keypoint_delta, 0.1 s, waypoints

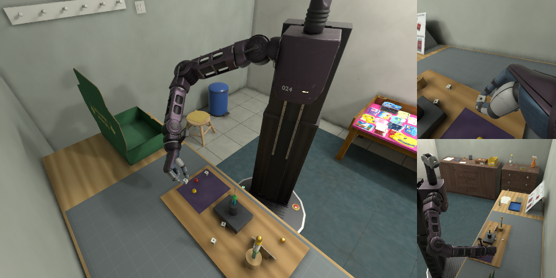R -103 604 479, 57 70 -42, -59 -1 -81, 4, tips 13 26 104, 13 48 106, 6 36 57, -8 33 51, -17 33 46. Base. Camera 727, -1 65 76, 100 2 0

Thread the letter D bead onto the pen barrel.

R511449495499499499505499506t501509497i502491497m500500498r500500499l500500499 B500500500
